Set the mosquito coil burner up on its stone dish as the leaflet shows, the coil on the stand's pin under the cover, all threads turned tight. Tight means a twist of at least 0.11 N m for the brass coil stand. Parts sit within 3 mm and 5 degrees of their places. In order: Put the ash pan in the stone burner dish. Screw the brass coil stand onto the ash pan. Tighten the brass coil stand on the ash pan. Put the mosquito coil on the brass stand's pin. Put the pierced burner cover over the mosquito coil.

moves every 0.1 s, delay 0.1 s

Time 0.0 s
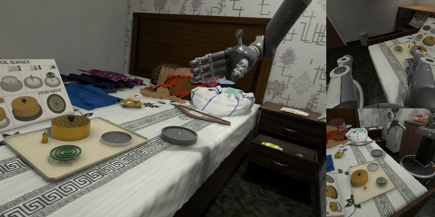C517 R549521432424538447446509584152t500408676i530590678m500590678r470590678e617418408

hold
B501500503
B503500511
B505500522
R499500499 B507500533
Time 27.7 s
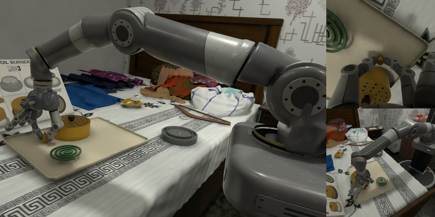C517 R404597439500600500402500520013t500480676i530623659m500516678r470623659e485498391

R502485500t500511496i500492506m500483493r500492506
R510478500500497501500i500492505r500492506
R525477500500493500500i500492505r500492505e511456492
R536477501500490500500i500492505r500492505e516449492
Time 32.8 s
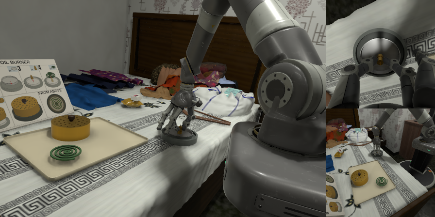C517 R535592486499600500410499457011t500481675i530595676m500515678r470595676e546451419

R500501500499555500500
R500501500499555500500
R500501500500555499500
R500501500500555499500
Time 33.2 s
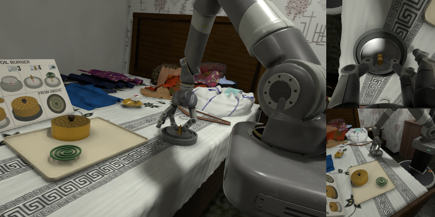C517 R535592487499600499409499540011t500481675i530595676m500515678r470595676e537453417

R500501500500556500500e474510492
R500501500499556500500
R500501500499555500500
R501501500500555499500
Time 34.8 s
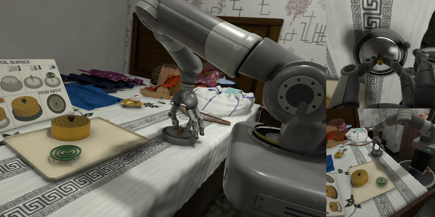C517 R535592486500600500576500435011t500481675i530595676m500515678r470595676e497483405

R500501499499555500500
R500501499499554500500
R500501499500553500500e489529494
R499501499500552500500
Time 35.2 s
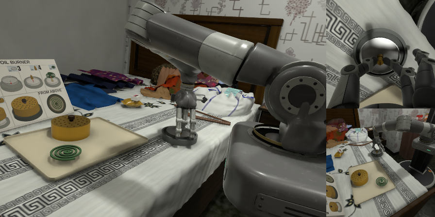C517 R535592486499600500491500400011t500481675i530595676m500515678r470595676e490498402

R499501499499552500500
R500501500499544500500
R500501500499532500500
R500501499500518500500
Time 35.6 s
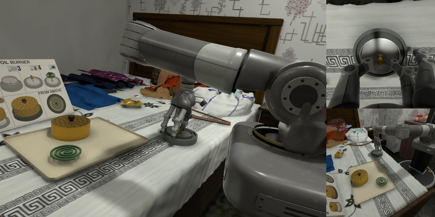C517 R535592486499600500432499427011t500481675i530595676m500515678r470595676e488506401

R500501499500506500500
hold
hold
R500501500500498500500t500507498m500490496
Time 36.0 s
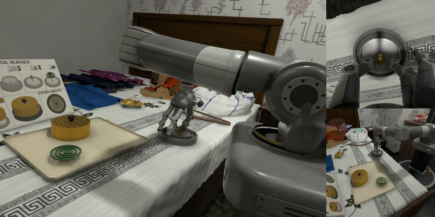C517 R535593486499600500421499439011t500481675i530595676m500515678r470595676e488508401

R500501500500496500500t500501500m500498500
R500501501500494500500t500499500m500501500
R501501501500490499500t500497500m500502500
R501500501500480499500t500496500m500503500e502493502
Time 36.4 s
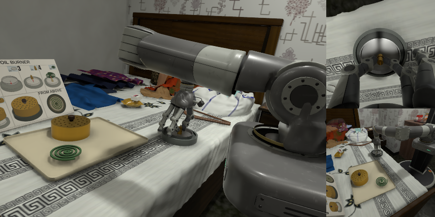C517 R535593486499600500423499436014t500480676i530595676m500516678r470595676e488508401

R500499501500469500500
R500500500500458500500t500499500
R501500500500451500500i500506497m500502500r500505497
R500499500500448500500i500514493r500514493e508475504
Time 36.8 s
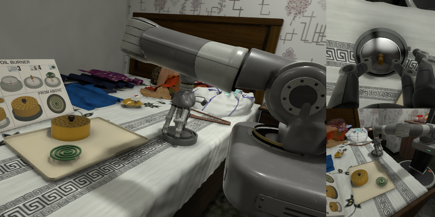C517 R535593487500600500460500408020t500476676i530595676m500519678r470595676e489502402

R500499500500446500500i500517491r500520488
R500500499500445500500i500516490r500519488
R500500500500446500500i500515489r500514490
R500499500500446500500i500512491r500509493
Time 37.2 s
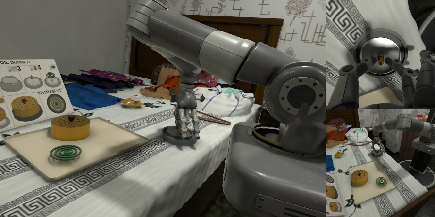C517 R535593487500600500541500409021t500476676i530612667m500521678r470614665e494490404

R500499500500445500500i500508494r500506495e514476506
R500500500500445501500m500501500
R500500500500446500500i500501499
R500499500500446500500r500501499
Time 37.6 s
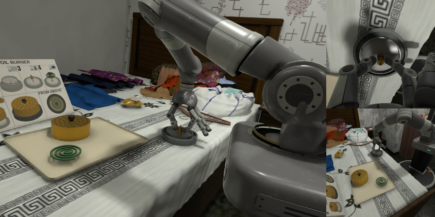C517 R535593487500600500596500470022t500476676i530624658m500521678r470623658e501478406

R500499499500444500500
R500500500500443500500i500502498
R500500500500443500500e522481508
R500499500500443500500
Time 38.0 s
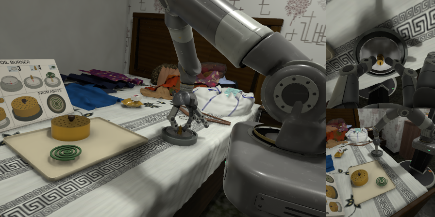C517 R535593487500600500584500554022t500476676i530623659m500522678r470624657e510468409

R500499499500443501500
R500499500500443501500
R500500500500443500500e522488508
R500500500500443500500
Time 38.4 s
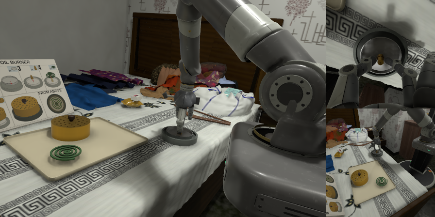C517 R535593487500600500500500600022t500476676i530623659m500522678r470624657e524458413

R500500500500443500500
R501499500500443500500
R500500500500443500500
R500500500500444500500
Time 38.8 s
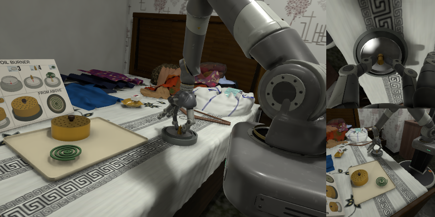C517 R535593487500600500429500571022t500476676i530623659m500522678r470624657e532455416

R500499500500444500500
R500499500500443500500e519496506
R500500500500443500500
R500500500500443500500
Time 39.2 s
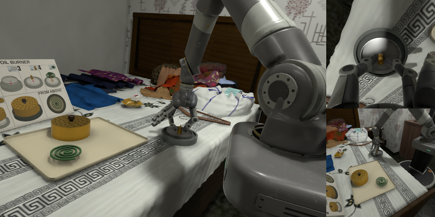C517 R535593487500600500400500490022t500476676i530623659m500522678r470624657e542452418

R501500500500443500500
R500500500500449500500
R500500500500460500500
R500500500500474500500
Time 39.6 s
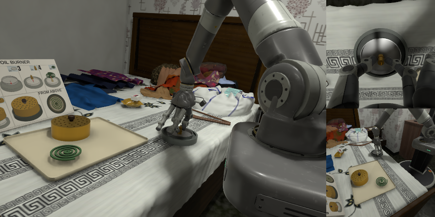C517 R535593487500600500442500418022t500476676i530623659m500522678r470624657e552451421

R500500500500489500500
hold
hold
Rt500505500i500502498m500494500
R500500500499502500500
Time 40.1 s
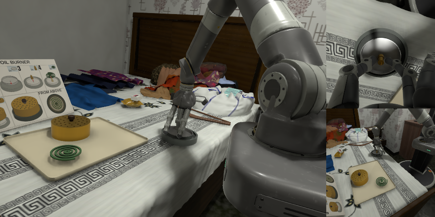C517 R535593487500600500463500407022t500476676i530623659m500522678r470624657e554451422

R500500500499503500500t500505500m500494500
R500500500500503500500t500505500m500499499
R500500500500503500500t500502499m500495498
R500500500500503501500t500505498i500500499m500488496r500496504
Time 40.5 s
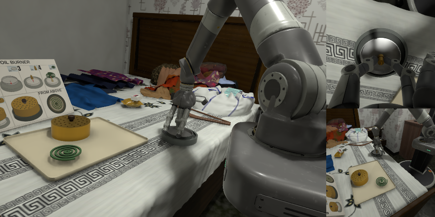C517 R535593487500600499460500408014t500481676i530622660m500518679r470624657e554452422

R500500499500506501500t500509496i500496503m500482493r500493506
R500500500500511500500t500511496i500493505m500480492r500493506
R500500500500521499500i500494505r500492506
R500500500500532500500i500496503r500492506e484500495
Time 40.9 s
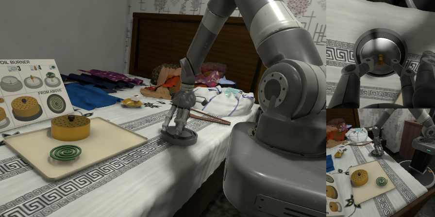C517 R535593487500600499447499415012t500482676i530612668m500517678r470618663e552452421

R500500500500544500500r500492506
R500500500500553499500i500498501r500492505
R500500500500557499500r500492505
R500500500500557500500i500498501r500492505
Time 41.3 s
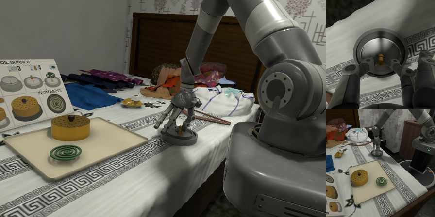C517 R535593487500600499408499461011t500482676i530609669m500516678r470609669e545452420

R500500500500557500500i500496502r500492504
R500500500500556499500t500511495i500495503
R500500500500556499500i500495503r500496502
R500500500500557500500i500495503r500495502e475509491
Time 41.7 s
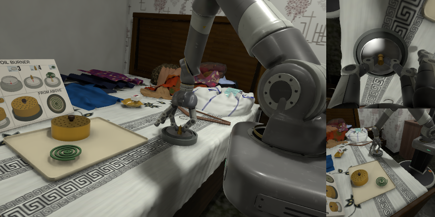C517 R535593486500600500411500546011t500482676i530605672m500516678r470599674e536454417

R501500500500557500500
R501500500500556499500
R501500500500556499500
R500500500500557500500
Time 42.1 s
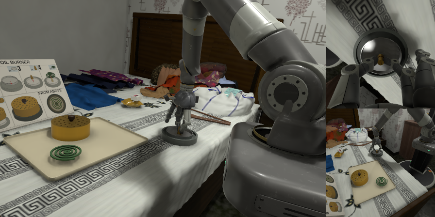C517 R535593487500600500479500598011t500482675i530601674m500516678r470595676e525458414

R501500500500557500500
R501500500499556500500
R500500500499556500500e474520491
R500500500500557499500
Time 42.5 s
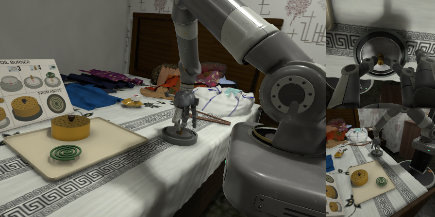C517 R535593487499600500562501578011t500481675i530600674m500516678r470594676e515464411

R500500500500557499500
R500500500500556500500
R500500500500556500500
R500500500500557500500
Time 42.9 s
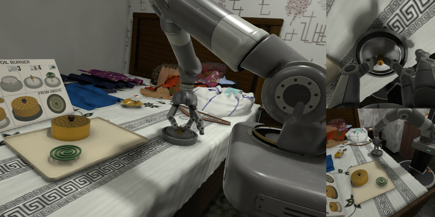C517 R535593487500600500600500502011t500481675i530600675m500516678r470594676e504474407

R500500500500556500500
R500500500500554500500e483528493
R500500500500554500500
R500500500500554500500
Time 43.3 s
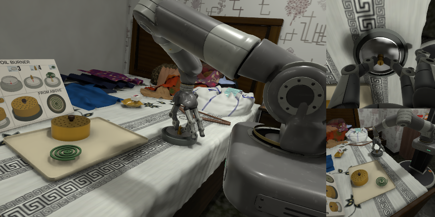C517 R535593487500600500566500425011t500481675i530600675m500516678r470594676e496486405

R500500500500554500500
R500500500499554500500
R500500500500554500500
R500500500500553500500e492529496
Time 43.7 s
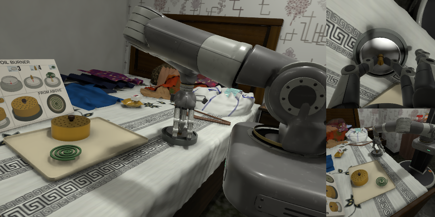C517 R535593487500600500488499401011t500481675i530600675m500516678r470594676e491498403

R500500500500546500500
R500500501500535500500
R500500500500522500500
hold
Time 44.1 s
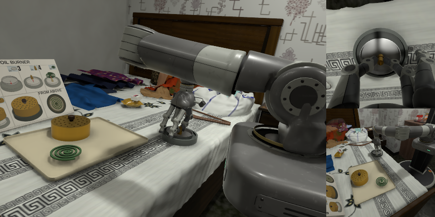C517 R535593487500600500427500432011t500481675i530600675m500516678r470594676e488508401

hold
Rt500511496m500483493
R500500501500498500500t500505498m500492497
R500499501500497500500t500499500m500500501
